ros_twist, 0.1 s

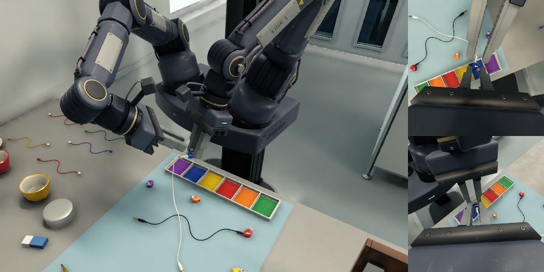R 418 193 131, -67 38 -64, 50 87 0, 14. L 381 207 94, 33 -12 -94, -32 -95 0, 18. Camera 802 597 581, -60 -52 -61, -66 75 1

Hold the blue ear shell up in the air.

right_twist: {linear: {x: -0.007, y: 0.006, z: -0.018}, angular: {x: 0.00, y: 0.00, z: 0.00}}
right_gripper: {position: 0.014}
left_twist: {linear: {x: 0.000, y: 0.000, z: 0.000}, angular: {x: 0.00, y: 0.00, z: 0.00}}
left_gripper: {position: 0.000}
